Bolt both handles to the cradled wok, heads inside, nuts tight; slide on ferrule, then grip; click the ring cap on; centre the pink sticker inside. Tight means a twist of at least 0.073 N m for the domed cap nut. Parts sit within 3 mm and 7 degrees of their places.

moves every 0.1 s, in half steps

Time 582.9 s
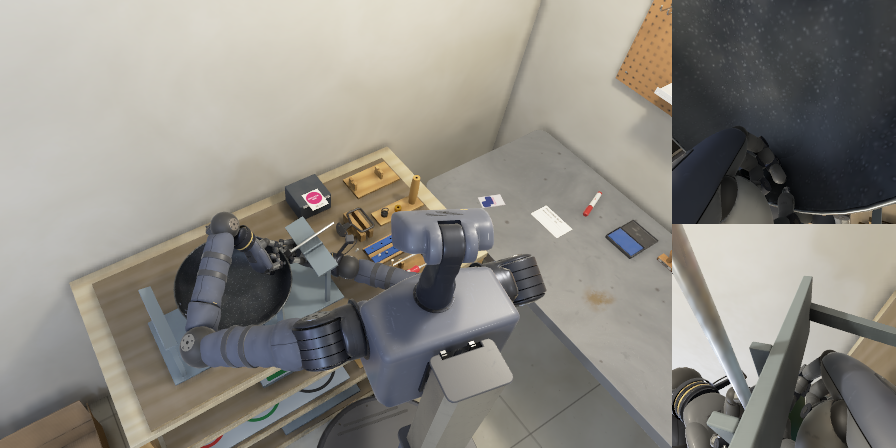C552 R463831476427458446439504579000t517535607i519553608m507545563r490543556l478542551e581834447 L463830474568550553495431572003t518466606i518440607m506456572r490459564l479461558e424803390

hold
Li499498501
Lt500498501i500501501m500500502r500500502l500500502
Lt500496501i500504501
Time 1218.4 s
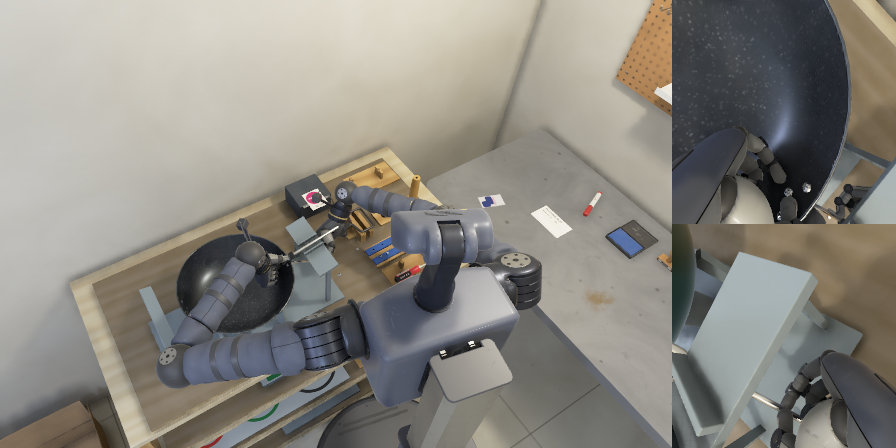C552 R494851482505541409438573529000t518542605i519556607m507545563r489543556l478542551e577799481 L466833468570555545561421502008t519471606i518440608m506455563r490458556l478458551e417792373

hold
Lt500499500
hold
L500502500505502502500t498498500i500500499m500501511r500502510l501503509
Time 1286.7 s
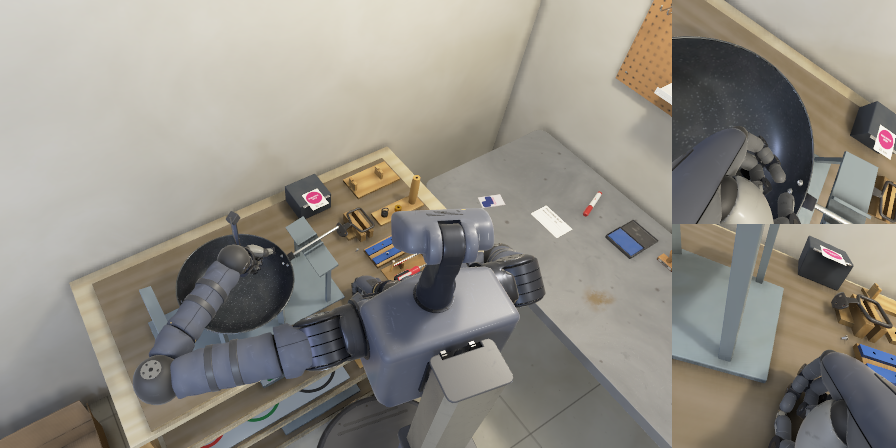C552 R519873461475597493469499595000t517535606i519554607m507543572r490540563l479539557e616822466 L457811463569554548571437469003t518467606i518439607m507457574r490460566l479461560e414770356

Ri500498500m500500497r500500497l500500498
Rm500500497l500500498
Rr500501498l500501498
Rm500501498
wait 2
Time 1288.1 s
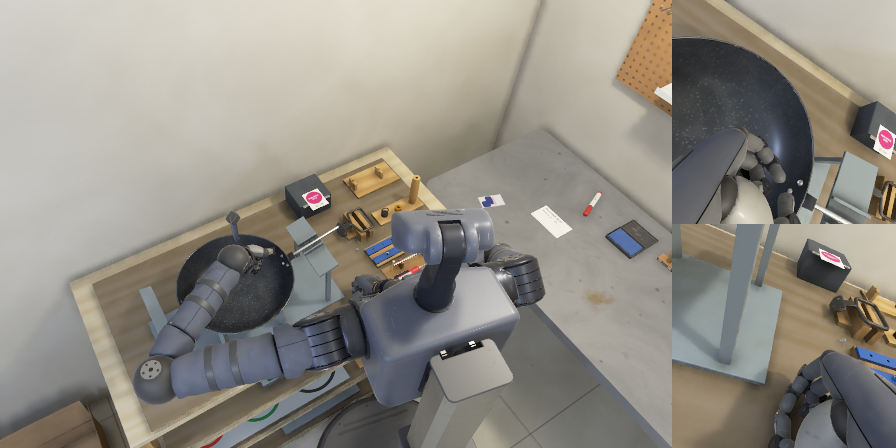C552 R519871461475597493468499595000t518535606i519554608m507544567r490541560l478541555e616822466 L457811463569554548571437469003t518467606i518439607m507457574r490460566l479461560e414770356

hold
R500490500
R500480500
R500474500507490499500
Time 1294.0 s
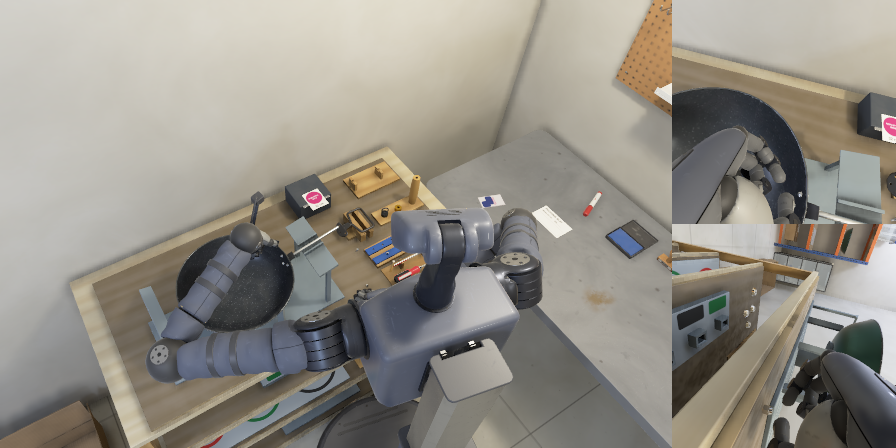C552 R520866462439547564427499432005t518533607i518562608m506544574r490540566l479539559e627799480 L459807469556578529579461453004t518467606i518439607m507457574r490460566l479461560e414783375

R503444512496508500500e505460518 L513478530500534553500
R506438527487518499500e506452520 L513478530503534552500
R508434550478532499500e511448518 L514480528508534550500
R513434569470544498500e512444517 L514480528511534549500
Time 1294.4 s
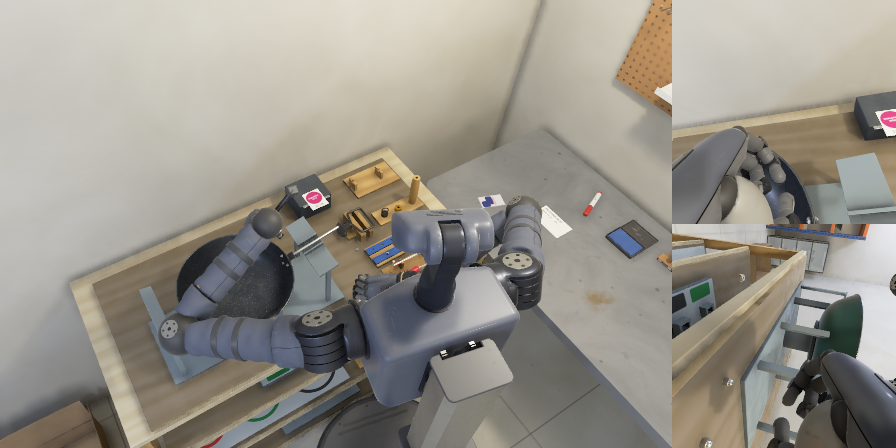C552 R522853469448554567418493442005t518533607i518562608m506544574r490540566l479539559e629790483 L460803475528594520573493432004t518467606i518439607m507457574r490460566l479461560e416785390

R516432577468550499500e514444513 L514480526514536548500
R519432574468552503500e518448508 L514482526518536548500
R522434573467552505500 L513484525521534547500
R524434572468552508500 L512484523522534543500
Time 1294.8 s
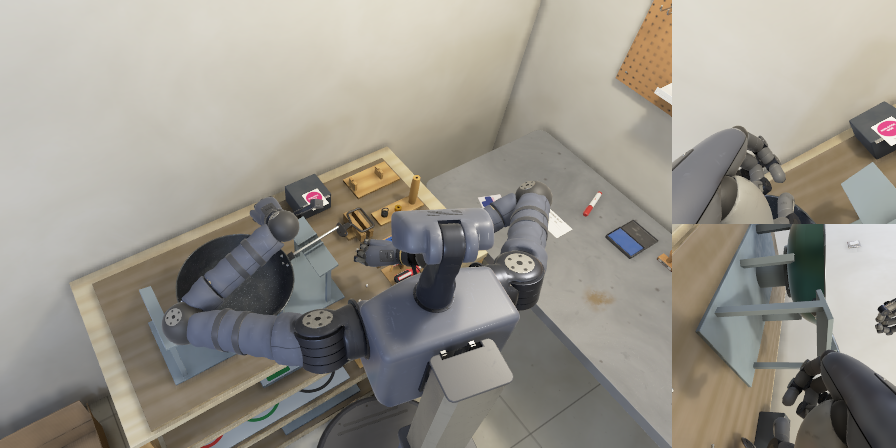C552 R527839485473570566404482480005t518533607i518562608m506544574r490540566l479539559e632778485 L462799482499596528549525417004t518467606i518439607m507457574r490460566l479461560e417784395

R529434568469552510500 L510486518520528533500
R533436563471552515500 L508492512515520524500
R535436559472550518500e529468489 L504496506509510513500
R538434557474550519500e526462490
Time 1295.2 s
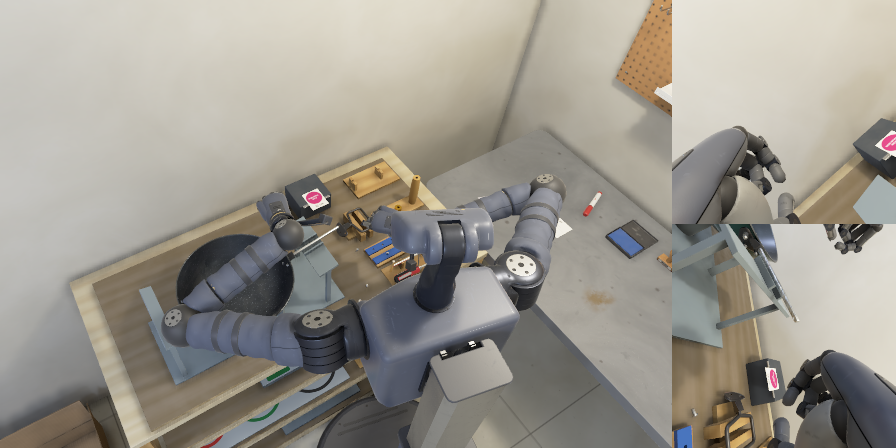C552 R534826499489583555407472523005t518533607i518562608m506544574r490540566l479539559e639770484 L463797485486591540529542414004t518467606i518439607m507457574r490460566l479461560e417784394

R542434552477552522500
R547436547480552526500
R551436543481550527500
R554436540483550528500
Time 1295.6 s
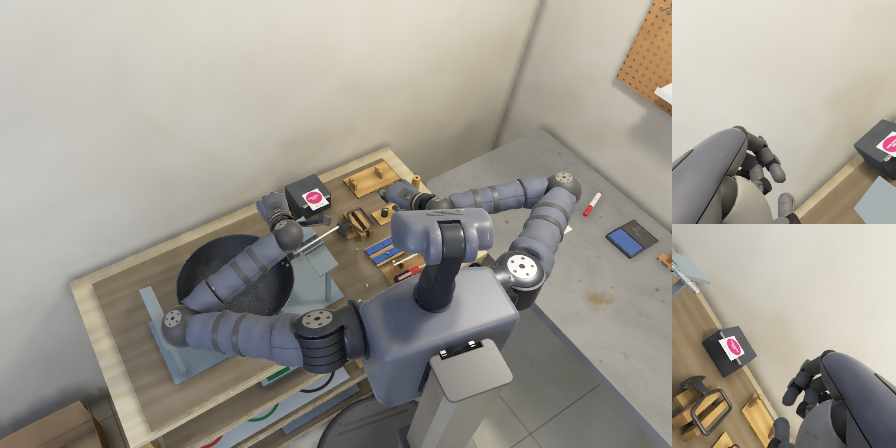C552 R544812509492589544429464560005t518533607i518562608m506544574r490540566l479539559e646765480 L463797485486591540530542414004t518467606i518439607m507457574r490460566l479461560e417785394

R555436538487552529500e531480481
R555440534490550528500
R545450527494540524500
R534466517494528517500
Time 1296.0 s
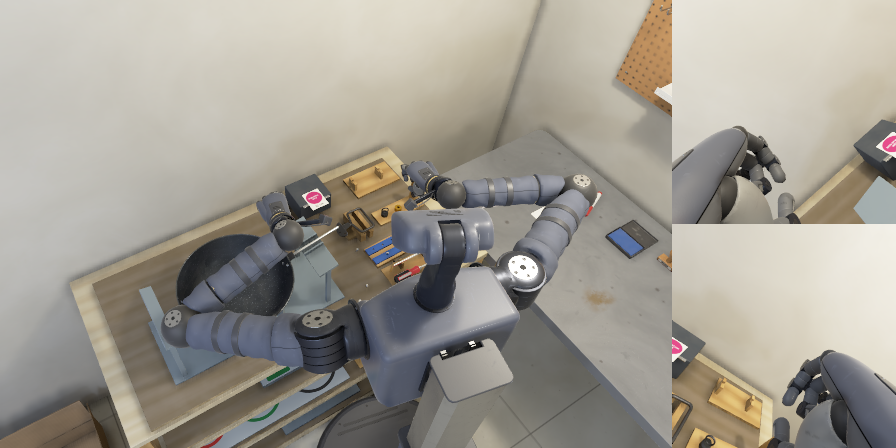C552 R555799516488591540463458583005t518533607i518562608m506544574r490540566l479539559e652762475 L463797485486591540530542414004t518467606i518439607m507457574r490460566l479461560e417784394

R517482510498516510500
hold
R500500500501500498500
hold
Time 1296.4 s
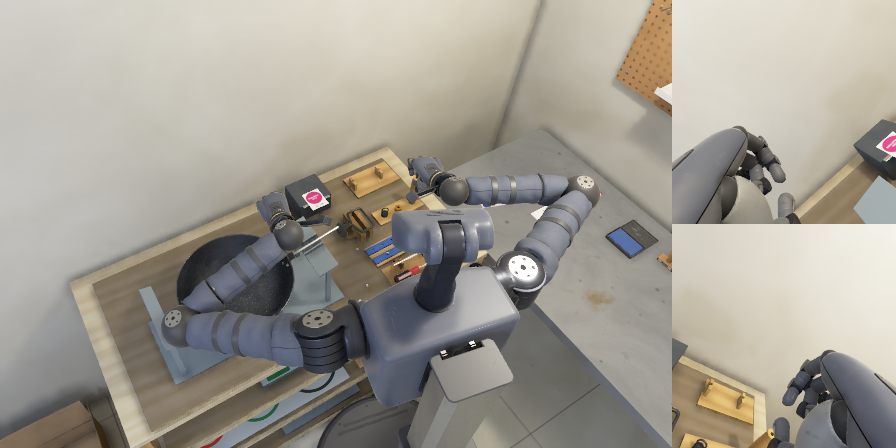C552 R558797517487591540471458586005t518533607i518562608m506544574r490540566l479539559e653762475 L463797485486591540530542414004t518467606i518439607m507457574r490460566l479461560e417784393

hold
R500498500
R500490500e499486502 L500488500e498484499
R500474500e500470500 L500472500e498466499
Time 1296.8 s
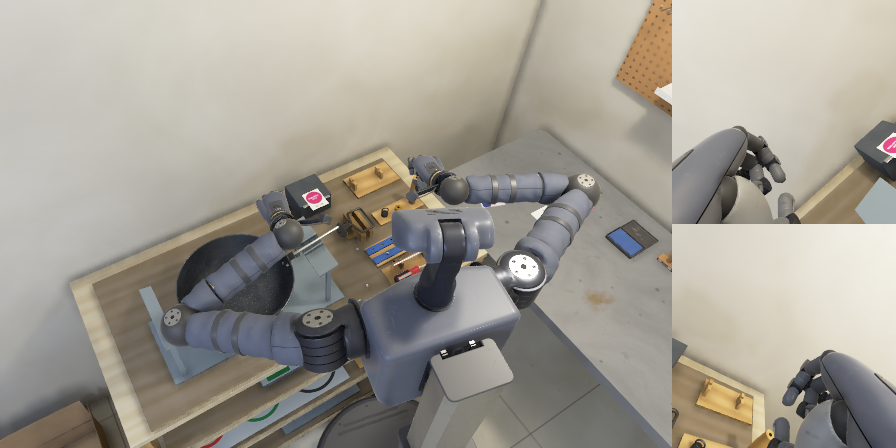C552 R558795518487591540471458586005t518533607i518562608m506544574r490540566l479539559e653761475 L463795485486591540530542414004t518467606i518439607m507457574r490460566l479461560e417783394

R498460499e500460500 L500460500e498456499
R499458497e500458500 L501458498e500458500
R501466498e500464500 L501466498e501464498
R500482500 L500482500
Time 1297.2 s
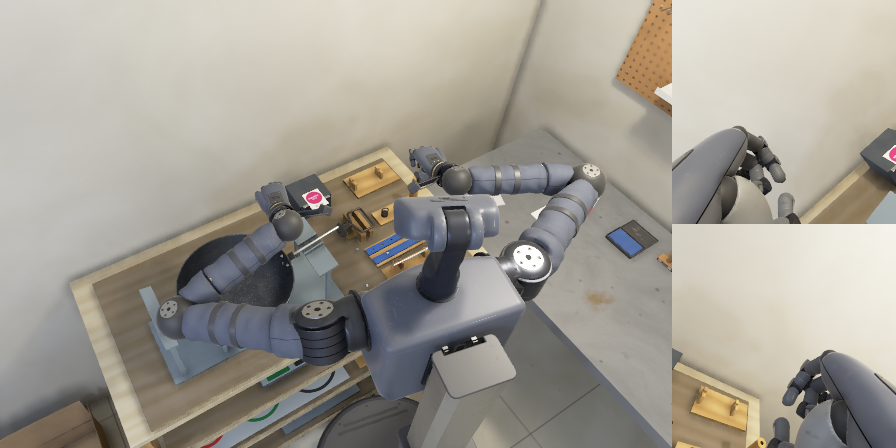C552 R558787517487591540471458586005t518533607i518562608m506544574r490540566l479539559e653752475 L463787485486591540530542414004t518467606i518439607m507457574r490460566l479461560e417774393

hold
hold
hold
hold
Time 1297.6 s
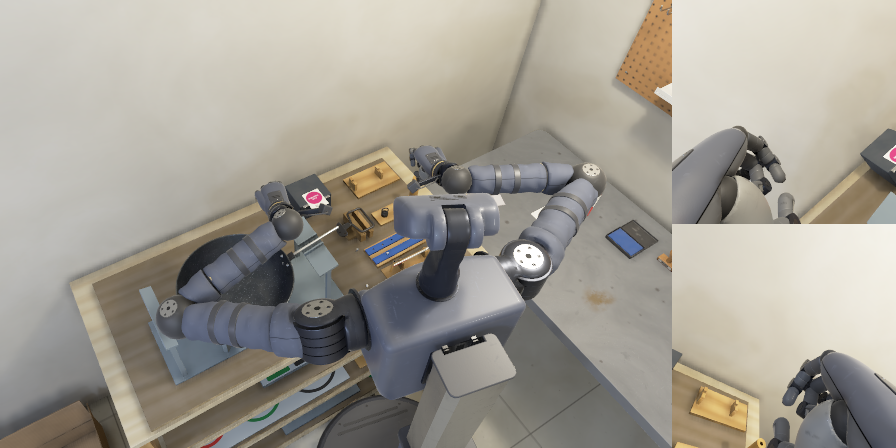C552 R558787517487591540471458586005t518533607i518562608m506544574r490540566l479539559e653752475 L463787485486591540530542414004t518467606i518439607m507457574r490460566l479461560e417774393

hold
B500500497
B500500491
B500500482
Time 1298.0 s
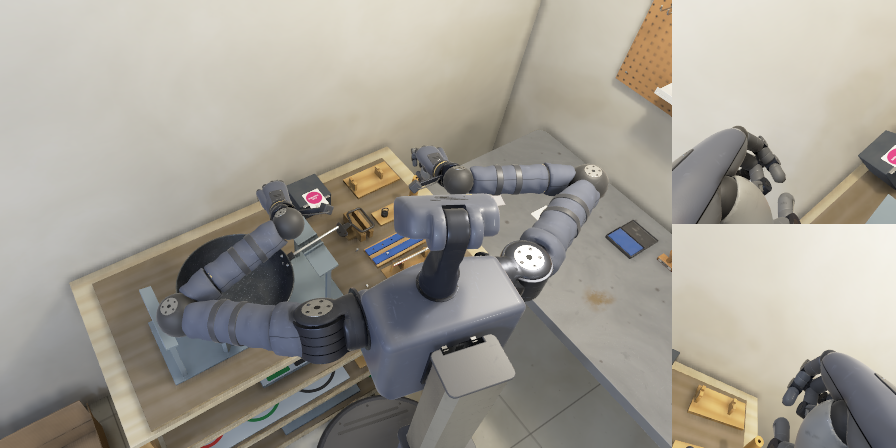C552 R560787517488591540472458586005t518533607i518562608m506544574r490540566l479539559e654752474 L465787486487591540528542414004t518467606i518439607m507457574r490460566l479461560e417774395

B500500474
R504498500 L504498502500502500500 B500500466
B500500458
R503500499 B500500451
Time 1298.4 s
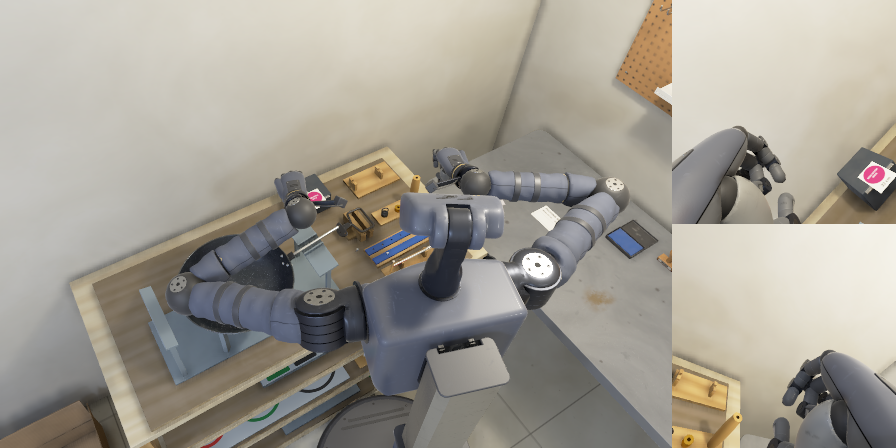C552 R576787516492591541482458589005t518533607i518562608m506544574r490540566l479539559e663752463 L478787496492591542518542411004t518467606i518439607m507457574r490460566l479461560e419774408

B500500445
L503500499 B500500440
R503500499 B500500434
B500500429
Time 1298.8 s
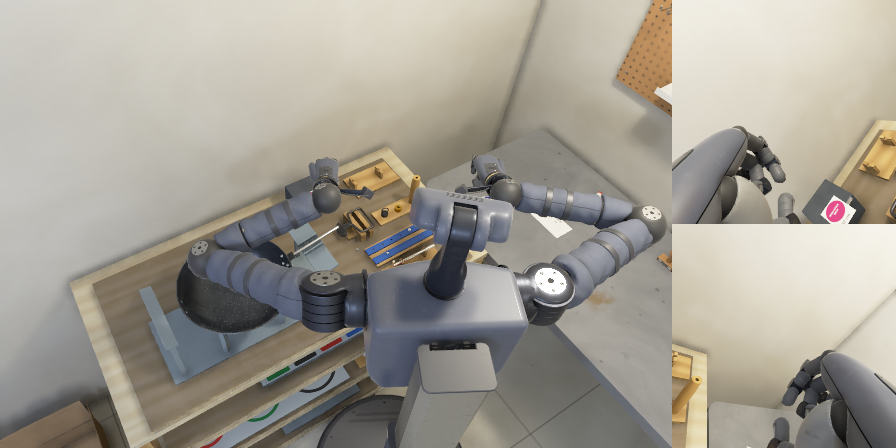C552 R602787509500591542499458591005t518533607i518562608m506544574r490540566l479539559e677752442 L502787508500591542501542409004t518467606i518439607m507457574r490460566l479461560e427774432

L502500501 B500500425
B499500422
B499500420
B500500418
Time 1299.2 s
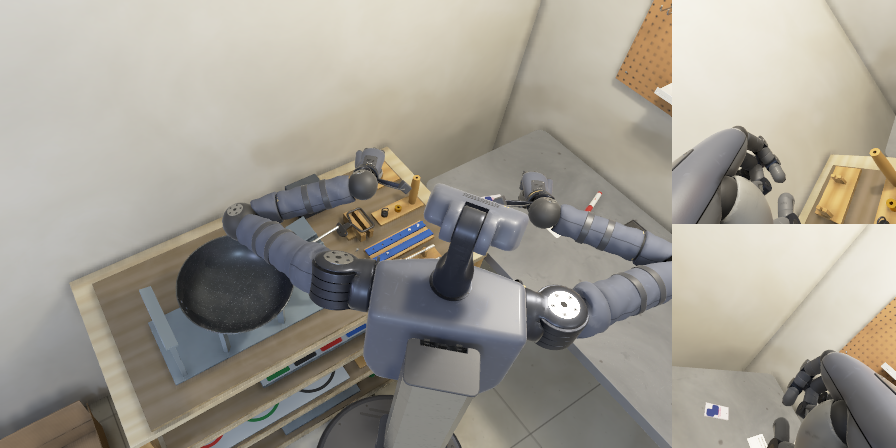C552 R632787493510591541520458588005t518533607i518562608m506544574r490540566l479539559e689752411 L535787516510591541479542412004t518467606i518439607m507457574r490460566l479461560e444774460

R501498498 B500500417
B500500417
B500500418
B500500420
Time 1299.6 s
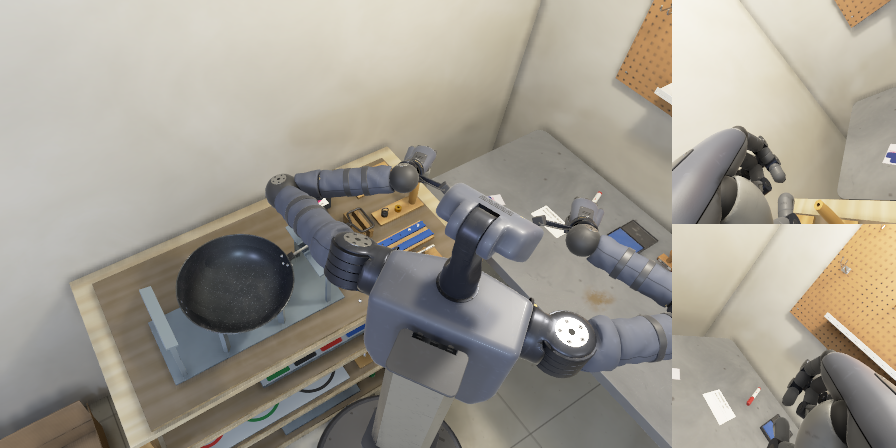C552 R659787470520591537542458581005t518533607i518562608m506544574r490540566l479539559e693752376 L570787517520591537458542420004t518467606i518439607m507457574r490460566l479461560e468774484

B499500423
B500500426
B500500430
R499500502 B500500435
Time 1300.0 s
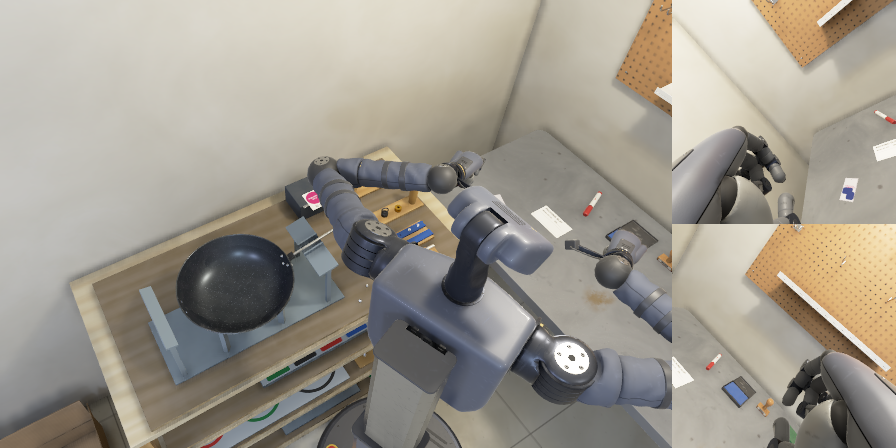C552 R677787444527591532558458569005t518533607i518562608m506544574r490540566l479539559e690752344 L601787509528591532441542431004t518467606i518439607m507457574r490460566l479461560e495774501

B499500441
B500500447
B500500454
L497500501 B500500462
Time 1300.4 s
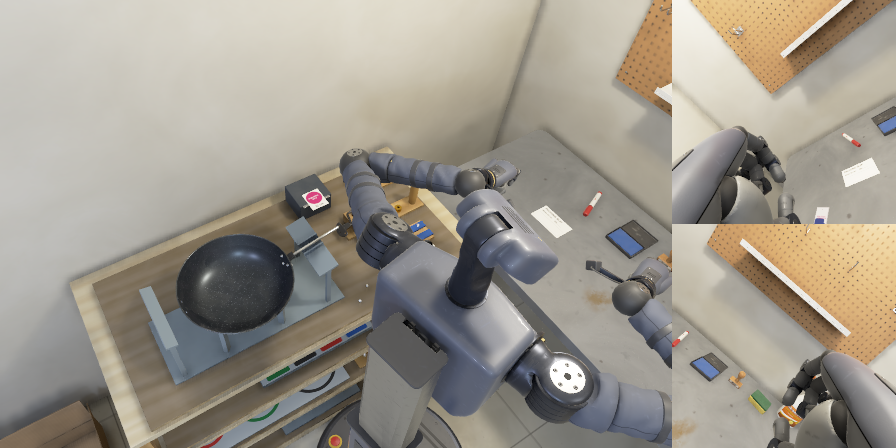C552 R686787425532591527568458560005t518533607i518562608m506544574r490540566l479539559e683752322 L620787500532591528431542441004t518467606i518439607m507457574r490460566l479461560e516774508

R499500502 L497500501 B500500469
B500500477
L497500501 B500500485
R498500504 L497500503 B499500494
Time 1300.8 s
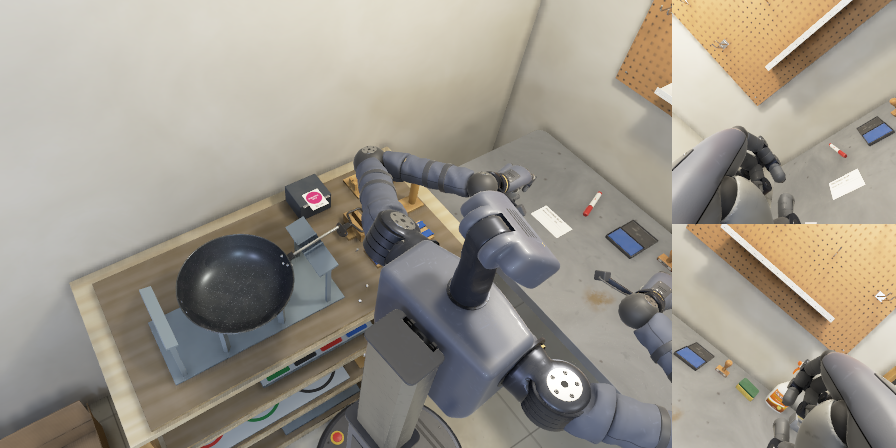C552 R689787416534591525572458555005t518533607i518562608m506544574r490540566l479539559e678752313 L628787496534591526428542445004t518467606i518439607m507457574r490460566l479461560e525774511

B495500499
B485500500
B473500500
B461500499
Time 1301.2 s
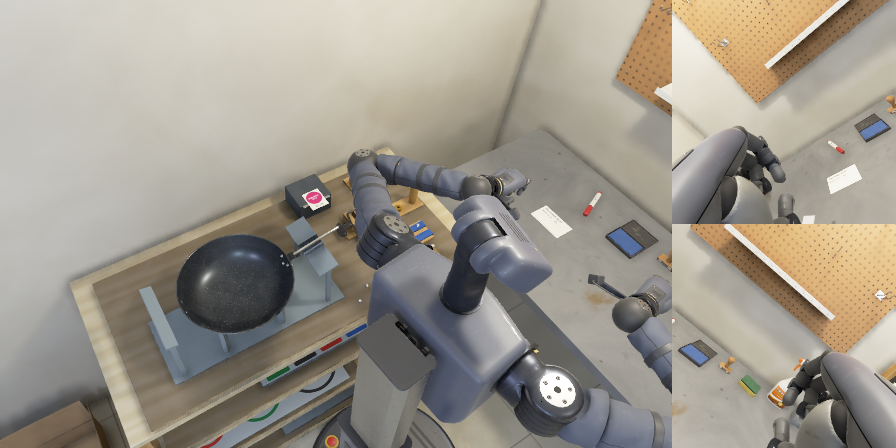C552 R683787413533591525572459556005t518533607i518562608m506544574r490540566l479539559e674752309 L622787492533591525428542445004t518467606i518439607m507457574r490460566l479461560e520774507

B452500499
B444500499
B439500499
B436500499
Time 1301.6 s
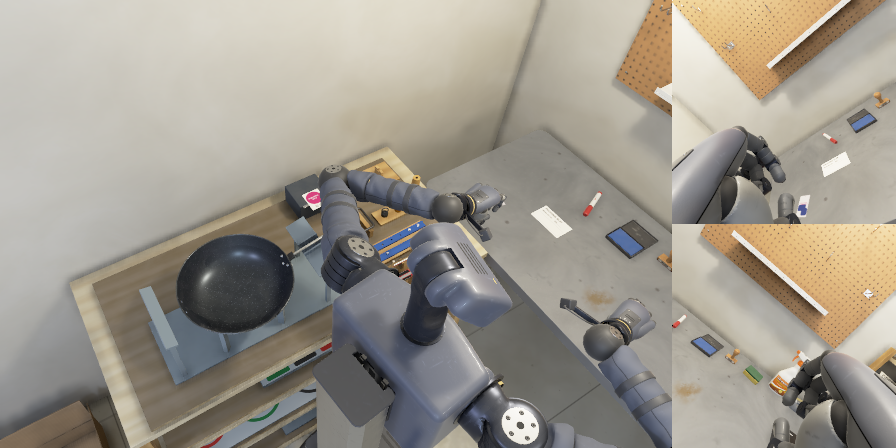C552 R662787397534591525572458555005t518533607i518562608m506544574r490540566l479539559e655752295 L601787476534591525428542445004t518467606i518439607m507457574r490460566l479461560e502774493

B436500500
B438500500
B442500500
B449500500
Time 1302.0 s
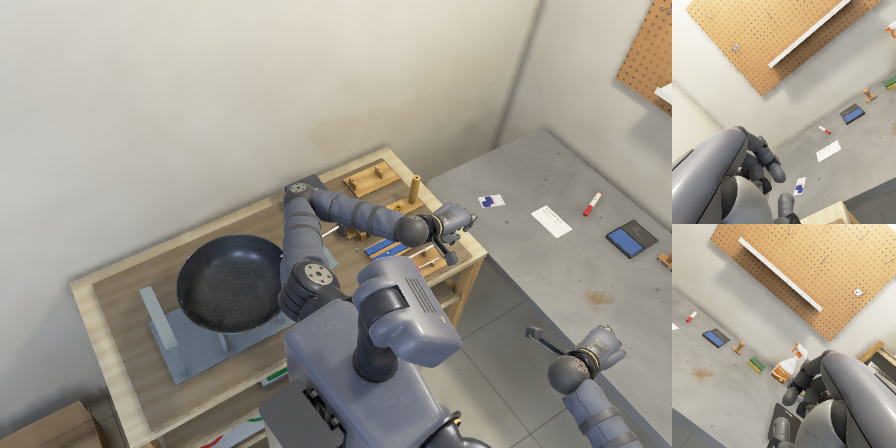C552 R641786380534591525572458555005t518533607i518562608m506544574r490540566l479539559e634752278 L580786459534590526428543445004t518467606i518439607m507457574r490460566l479461560e480774476

B459500500
B470500500
B481500500
hold
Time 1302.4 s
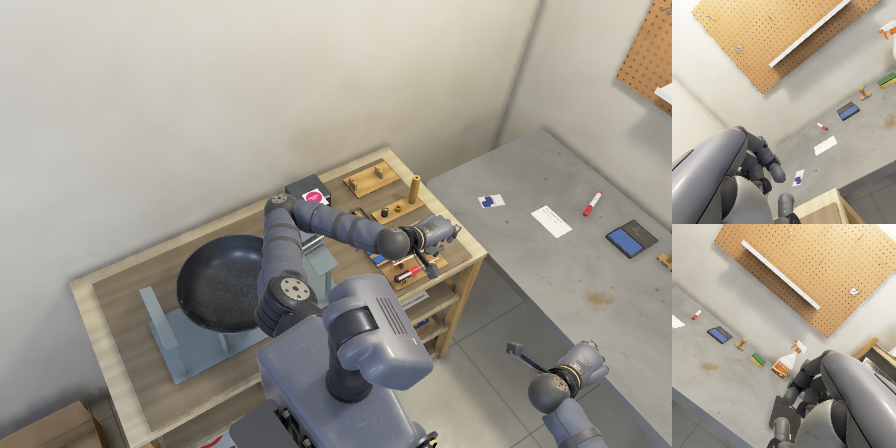C552 R632786373534591525572458555005t518533607i518562608m506544574r490540566l479539559e622752270 L571786452534590526428543445004t518467606i518439607m507457574r490460566l479461560e469774468

B499500505
B501500512
B500500520
B500500527
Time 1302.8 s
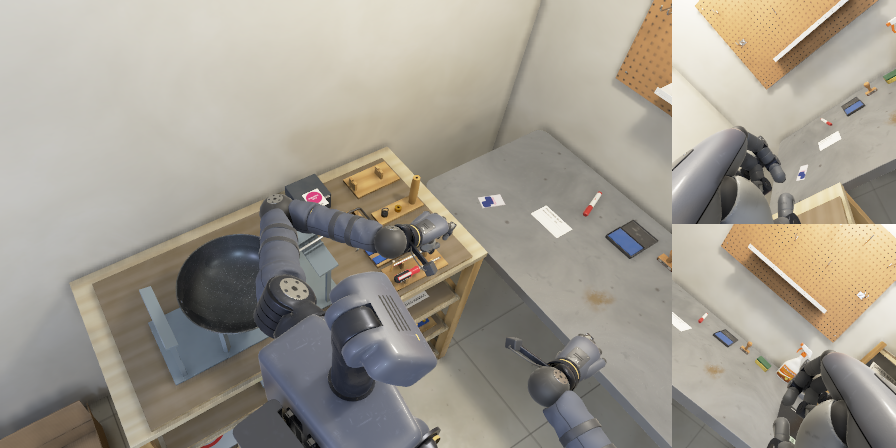C552 R631787379532591526570458558005t518533607i518562608m506544574r490540566l479539559e624752273 L567787456533591527430542442004t518467606i518439607m507457574r490460566l479461560e465774467

B500500534
R497498501 B500500540
L499500502500498500500 B500500545
B500500551
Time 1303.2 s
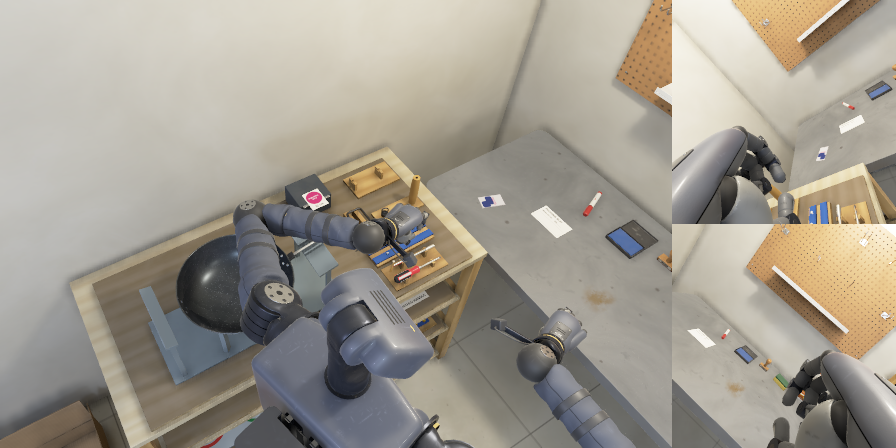C552 R624787395529591530562458566005t518533607i518562608m506544574r490540566l479539559e630752289 L551787463529591531438542434004t518467606i518439607m507457574r490460566l479461560e450774462

B500500557
R497498501 B500500562
B500500567
R497500501 L497500501 B500500571
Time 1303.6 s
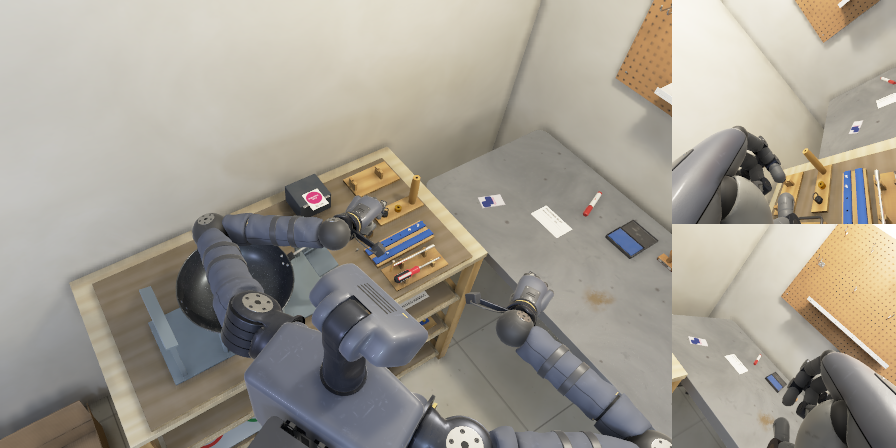C552 R609787419523591535548458577005t518533607i518562608m506544574r490540566l479539559e636752314 L524787471522591536452542423004t518467606i518439607m507457574r490460566l479461560e427774451

B500500575
B500500578
B500500580
B500500582
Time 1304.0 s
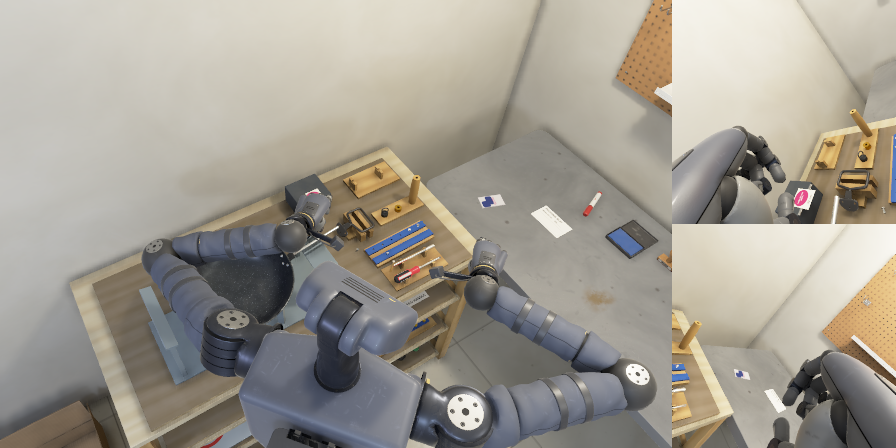C552 R585787443514591540528458586005t518533607i518562608m506544574r490540566l479539559e636752347 L490787474513591540472542414004t518467606i518439607m507457574r490460566l479461560e401774431

B500500583
R500500500 B500500584
B500500584
B500500584
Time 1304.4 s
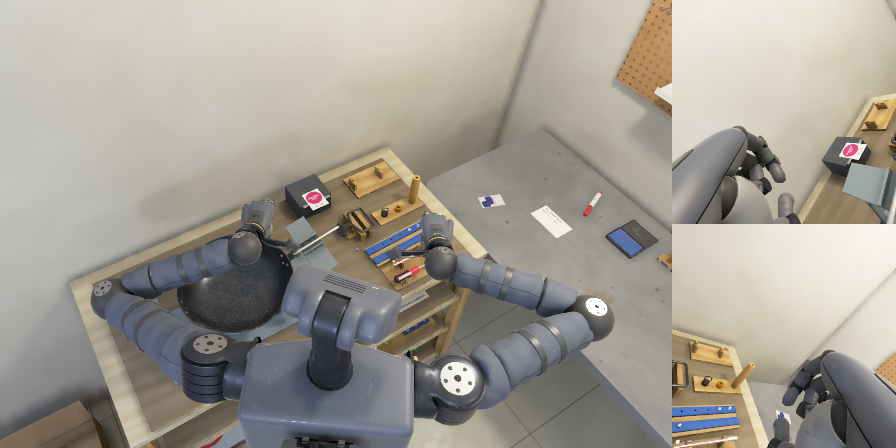C552 R555787462503591542506458591005t518533607i518562608m506544574r490540566l479539559e628752382 L455787468503591542495542410004t518467606i518439607m507457574r490460566l479461560e379774404

B500500583
B500500581
B500500578
B500500574
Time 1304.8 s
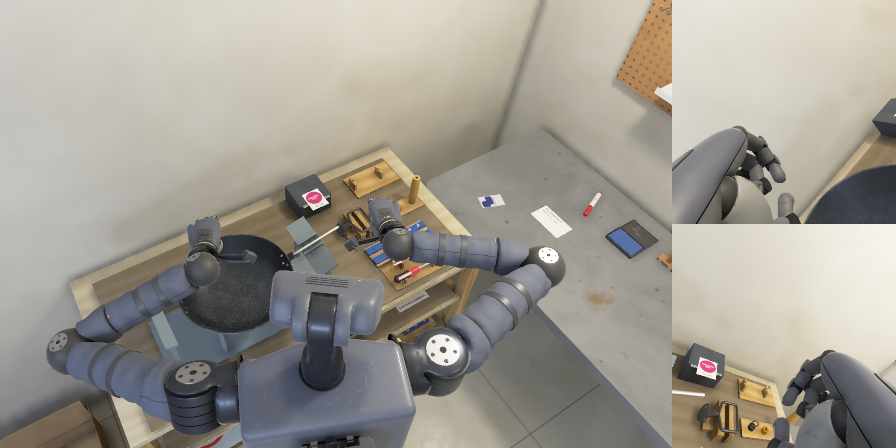C552 R522787472493591541484458589005t518533607i518562608m506544574r490540566l479539559e612752413 L424787454493591542517542411004t518467606i518439607m507457574r490460566l479461560e365774373

B500500571
B500500567
B500500562
B500500556
